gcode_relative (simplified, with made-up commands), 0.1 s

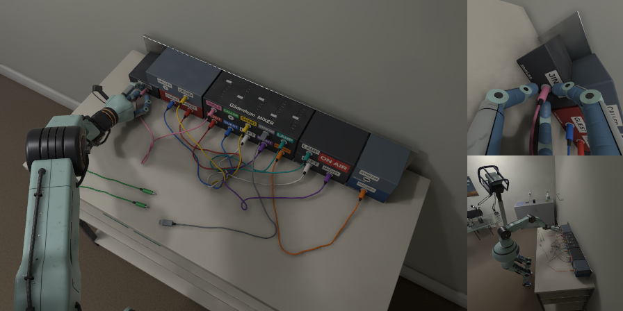R 667 393 28, 95 1 -32, 17 -86 48, 25, tips 0 -21 147, 18 11 146, -18 11 146. Base. Camera 63 -262 1046, 46 24 -86, 48 -88 2

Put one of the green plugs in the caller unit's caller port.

G91 G1 X-7.8 Y-0.9 Z9.6 A-0.1 B0.2 C-0.7 S25.1
